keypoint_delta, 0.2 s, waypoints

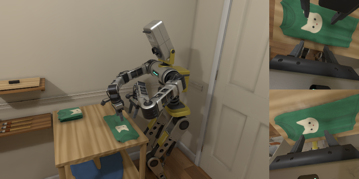R -85 614 1068, 19 98 9, -43 0 90, 66. L -3 615 1107, -25 96 -12, -43 0 90, 66. Base. Camera 1488, 1 36 93, 100 -2 0

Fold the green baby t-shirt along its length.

R500518500 L500519500 B500500500
